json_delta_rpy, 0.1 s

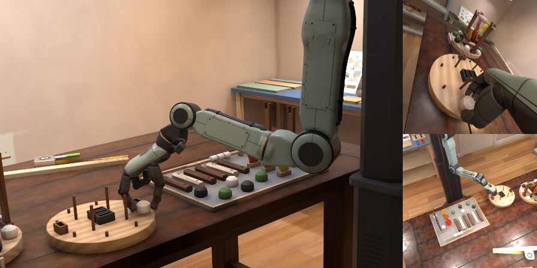R 492 218 969, 1 0 -100, 73 68 1, 33, tips 20 31 148, 31 84 149, 8 82 149, -13 52 68. Base. Camera -618 1059 1504, 70 -67 -25, -70 -71 -5

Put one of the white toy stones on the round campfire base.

{"arm": {"position": {"x": 0.1, "y": 0.1, "z": -3.3}, "grip": 0.16}}
